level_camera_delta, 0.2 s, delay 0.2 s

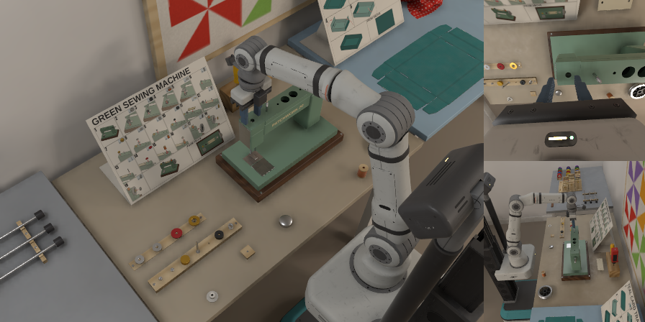R 29 1033 955, 1 100 0, 73 0 68, 39. Base. Camera 2079, 0 79 61, 100 0 0

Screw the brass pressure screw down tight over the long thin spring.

R449504423500470500500
